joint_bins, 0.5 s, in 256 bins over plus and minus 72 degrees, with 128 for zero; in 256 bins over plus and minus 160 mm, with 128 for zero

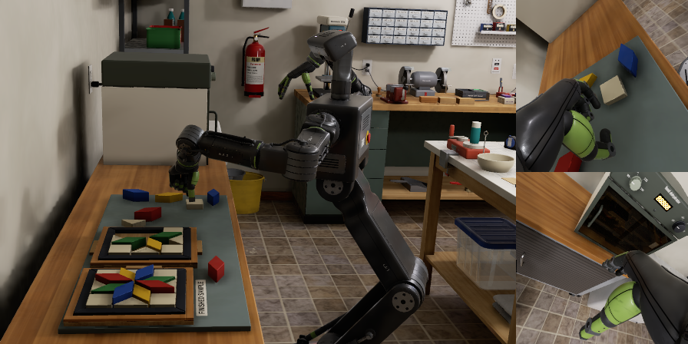R joints 145 91 -83 132 -65 104 -147, 249 -320 261, -1 0 -100, 97 26 -1, 96, tips 15 -12 123, 21 106 124, 4 106 125, -13 107 122, -28 104 102. L joints 106 99 -100 100 119 -75 -58, 346 458 54, 0 1 -100, -56 83 1, 22, tips 16 -21 106, 17 -72 108, 6 -44 74, -10 -40 66, -21 -39 60. Torso joints 420. Base. Camera -382 2107 615, 29 -92 -25, -95 -31 4

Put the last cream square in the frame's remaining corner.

128 128 128 128 128 128 128 255 128 128 128 128 128 128 128 128 128 128 128 128 128 128 128 121 120 125 140 128 141 131 57 128 128 128 128 128 128 128 128 128 128 128 128 128 128 128 128 128 128 128
